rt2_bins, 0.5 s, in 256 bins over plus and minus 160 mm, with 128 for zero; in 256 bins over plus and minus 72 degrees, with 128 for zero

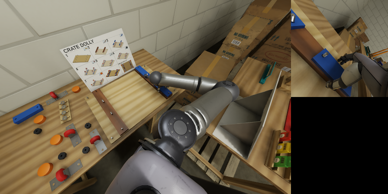R 242 -477 44, 0 -1 -100, -26 -97 1, 64, tips 12 1 104, 20 77 105, 5 77 105, -9 34 55. Base. Head -54 57. Camera 90 -59 593, 32 -44 -84, -81 -58 0

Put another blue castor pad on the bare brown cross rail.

0 131 131 146 129 129 129 53 128 128 128 128 128 128 128 128 128 128 127 129 128 128 128 128 128
